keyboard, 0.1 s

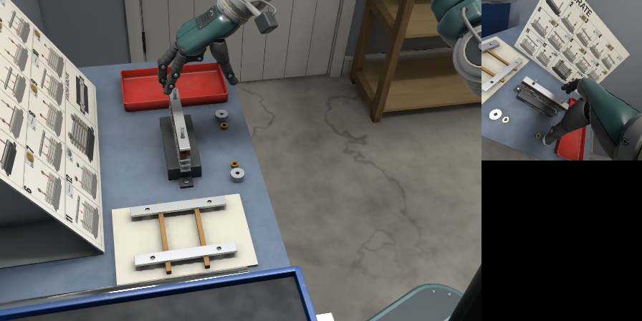R -42 644 817, 0 100 1, -98 0 -20, 96, tips 15 -11 123, 24 106 124, 6 105 125, -10 40 66, -21 39 59. Camera 782, 3 72 70, 100 -5 0

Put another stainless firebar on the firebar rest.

> a4 s4 x16 thumb 0 3 -1 index 0 -3 0 middle 0 -4 0
